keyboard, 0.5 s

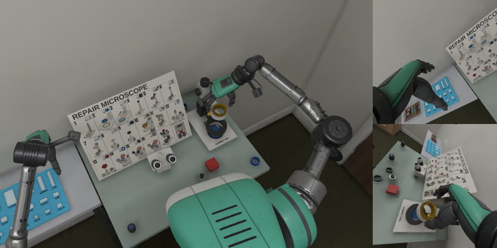R 142 1022 741, -1 100 1, -98 -1 -21, 73, tips 15 3 124, 24 91 125, 6 91 125, -10 40 66, -21 39 59. L -380 888 459, 0 100 0, 48 0 -88, 96, tips 15 12 123, 21 -106 124, 4 -106 125, -13 -107 122, -28 -104 102. Base. Camera 1229, 2 84 54, 100 -2 0

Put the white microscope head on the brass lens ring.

R> a50 f6 s38 e18
